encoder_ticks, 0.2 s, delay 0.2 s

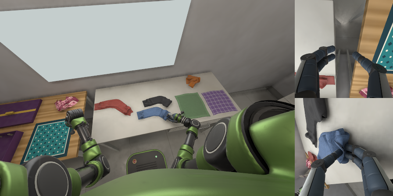R joints 44 -15 90 82 -82 75, 418 -270 825, 49 42 -77, -58 -50 -64, 4, tips 0 -11 146, 12 10 147, -12 10 147. L joints 25 1 100 -36 -82 -118, 439 455 883, 0 0 -100, 3 100 0, 42, tips 0 30 145, 12 -29 147, -12 -29 147. Torso joints 708. Base. Head -11 57. Camera 101 -13 1701, 53 -10 -84, -19 -98 0
2545,1875,3068,2980,1115,2904,4,0,-11,146,12,10,147,-12,10,147,2328,2065,3184,1643,1112,711,42,0,30,145,12,-29,147,-12,-29,147,708,0,0,2048,1925,2697

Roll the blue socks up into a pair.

2546,1877,3064,2980,1115,2902,0,0,-2,143,12,2,145,-12,-1,145,2328,2065,3184,1643,1112,711,42,0,30,145,12,-29,147,-12,-29,147,708,0,0,2048,1925,2697
